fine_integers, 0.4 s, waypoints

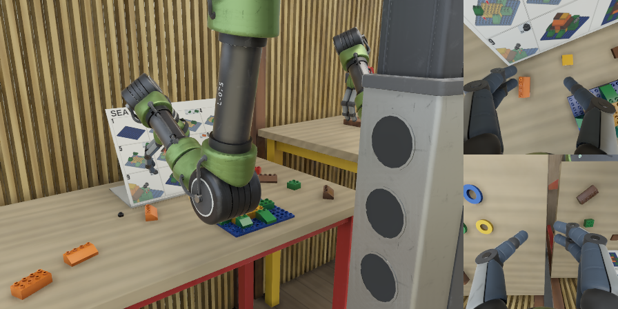R 513 -379 221, -1 0 -100, -30 95 0, 41, tips 0 -30 145, 12 29 147, -12 29 147. L 530 239 129, 46 -2 -89, -24 -97 -10, 75, tips 0 46 145, 12 -45 147, -12 -45 147. Base. Camera -451 475 438, 88 -38 -27, -40 -92 -1
51318,-37886,22121,4725,-30972,-43,4115,0,-2951,14523,1151,2855,14686,-1152,2894,14654,53031,23858,12941,-29855,3951,-7249,7458,0,4634,14545,1151,-4527,14707,-1151,-4540,14706,0,0,0

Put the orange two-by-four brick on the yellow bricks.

51333,-37898,22100,4725,-30969,-41,4172,0,-2906,14527,1151,2882,14693,-1152,2873,14654,55895,34943,12684,-23871,8991,-8187,7514,0,4661,14545,1152,-4563,14707,-1152,-4575,14707,-7,-15,0
